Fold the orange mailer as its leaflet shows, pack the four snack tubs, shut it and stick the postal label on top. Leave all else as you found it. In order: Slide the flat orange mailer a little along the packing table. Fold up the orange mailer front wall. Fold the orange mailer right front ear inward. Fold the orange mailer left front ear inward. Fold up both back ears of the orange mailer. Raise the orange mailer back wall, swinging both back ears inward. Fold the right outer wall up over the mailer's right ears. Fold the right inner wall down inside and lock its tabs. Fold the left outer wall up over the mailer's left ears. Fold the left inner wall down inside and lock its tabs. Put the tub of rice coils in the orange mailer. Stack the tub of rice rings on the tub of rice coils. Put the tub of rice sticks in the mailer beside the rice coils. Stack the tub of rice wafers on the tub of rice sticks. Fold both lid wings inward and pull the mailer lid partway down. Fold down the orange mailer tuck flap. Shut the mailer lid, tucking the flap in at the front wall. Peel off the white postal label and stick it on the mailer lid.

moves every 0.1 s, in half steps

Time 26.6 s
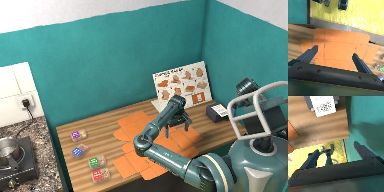C536 R640772578500600501591500541110e614682517 L537762527499600500409499459110e492720468

hold
hold
L499500507504500500500
L500502516509502500500
L500504525513506500500
L500504537521508500500
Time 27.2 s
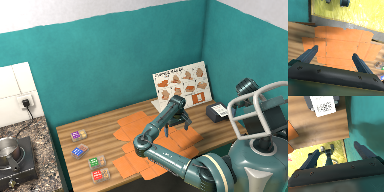C536 R640772578500600501591500541110e614682517 L537763530500600506408502461110e492721468

L498502547528508501500e498496496
L498498556532512501500e497494495
L498492563538516502500e497498495
L499486569541518505500e496502493
Re501496502 L500478575548522508500e495504491
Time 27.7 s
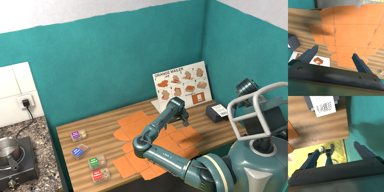C536 R640772578500600501591500541110e614683516 L537761546501593536404511476110e491721466

L502468579551528511500e492506489
L505458577555532513500e491504487
Re499504498 L511450574559534516500e493504488
L519438567562538521500e494502489
L528428555564542525500e494504489
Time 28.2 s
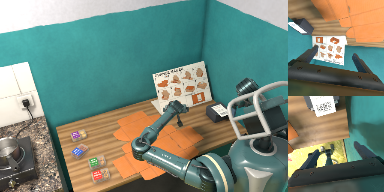C536 R640772578500600500591500541110e614682517 L540749566510564577401502511110e490722464

L536420542565546531500e491508487
L538412527568548536500e492506486
L530394513572546545500e488500477
L516376500579542557500e486496474
Re500500500 L511362483585538568500e486488471
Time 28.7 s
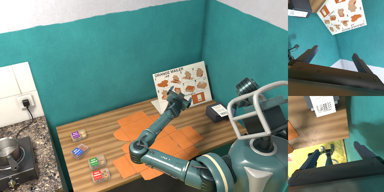C536 R640772578500600501591500541110e614681517 L548722572534513593422449536110e487721459

L514380463581536574500
L521406447578534580500
L523428437575534582500
L523462430567532582500e489498472
L520490432560530581500e490496469
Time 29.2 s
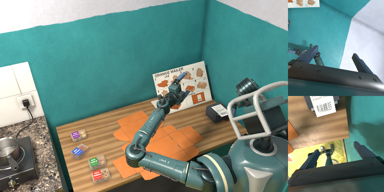C536 R640772578500600501591500541110e614682517 L553699558566486574488401493110e484718451

L513512436553528580500e492494473
L504528441545526578500e493494474
L495540446539524575500e493494474
L485548451531522570500e495494478
L475550459526520564500e496494480
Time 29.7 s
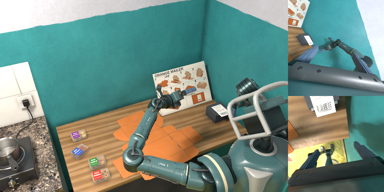C536 R640772578500600501591500541110e614682517 L553708542583514554545427449110e481716443

L470548466519518556500e497494481
L469544472515516549500e498496488
L470540478511512542500e497500486
L472532481507510533500
L478524485504508525500
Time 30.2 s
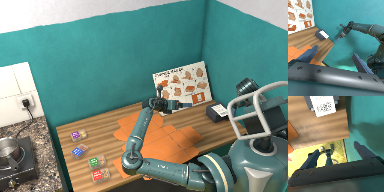C536 R640772578500600501591500541110e614682517 L544719535578541547562460433110e481716439

L484516491502504517500
L493508495500502509500
L497502499
hold
hold
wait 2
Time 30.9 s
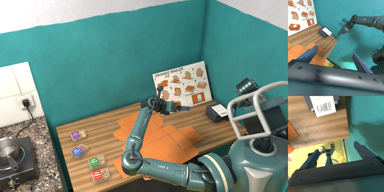C536 R640772578500600501591500541110e614682517 L542721534575547546563466431110e480715439

R502500499500502500500
R503502496499506503500
R503504494497510504500
R504506491496512505500e496508505
R504506491497516506500e493512504
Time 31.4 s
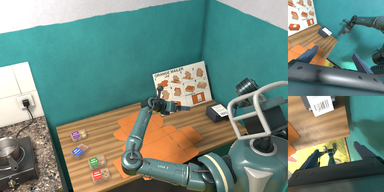C536 R641773577497600499594504533110e614682517 L542721534575547546563465431110e481715439

R506506490497518506500e495510503
R507506487495522507500e497512506
R507506487494526510500e497512506
R507506487495530512500e495514507
R508504489496532514500e495516507
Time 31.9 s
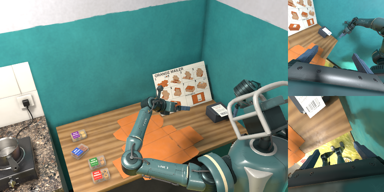C536 R642774574488599497598512512110e613686519 L542721534575547546563465431110e481715439

R507502492497534515500e495516507
R506502494497536515500e496518509
R505500497500538516500e493520508
R506496499501538518500e493522508
R506490503502540520500e494524510
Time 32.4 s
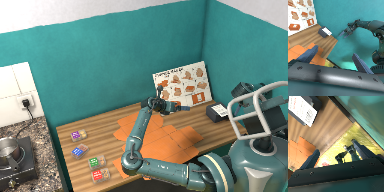C536 R644774572471596504592529475110e612691521 L542721534575547546563465431110e481715439

R508486510505542522500e494526510
R508480514508542523500e493526508
R510474518511540524500e493528508
R510466522513540525500e493530508
R523458526519542526500e494532510
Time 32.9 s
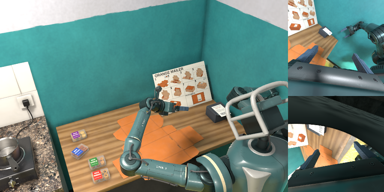C536 R643767577456586526569551449110e609699523 L540722534576547546563465431110e480715438

R533446527523540529500e498532513
R509502495498498501500 B500500500
hold
hold
hold
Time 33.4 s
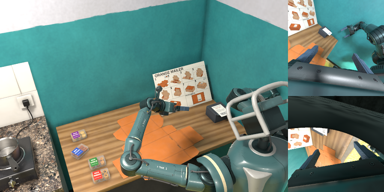C536 R643766577454585527567553449110e608700523 L541721533576547546564465431110e480715438

hold
R504502500
R499502498e505474493
R493502495e511456487
R486500492500498500500e512452484
R487500493e508470489
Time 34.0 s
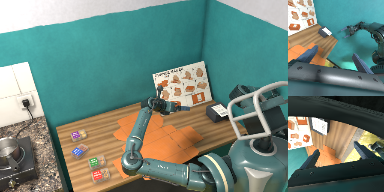C536 R642766576454584527567553448110e610693521 L542721533575547546564465431110e480715438

hold
hold
hold
R500500500
Re512480498
